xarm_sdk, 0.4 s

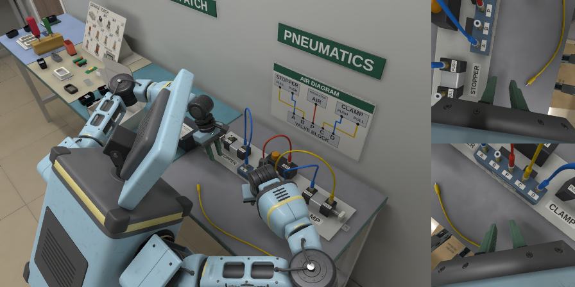R 462 -192 100, 22 26 -94, 78 -62 1, 27. L 506 63 108, 0 -27 -96, -100 4 -1, 27. Base. Camera -73 -647 1035, 46 56 -69, 73 -68 -7
right.set_servo_cartesian([461.7, -192.4, 99.9, 179.4, -20.2, 51.6])
right.set_gripper_position(211)
left.set_servo_cartesian([506.4, 62.6, 107.7, -179.5, -15.4, -92.3])
left.set_gripper_position(211)
base.move(0.0, 0.0, 0.0)

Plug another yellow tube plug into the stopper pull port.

right.set_servo_cartesian([434.4, -242.6, 96.9, 179.5, -7.2, 58.2])
left.set_servo_cartesian([462.1, 49.1, 103.6, -179.6, -0.7, -102.1])
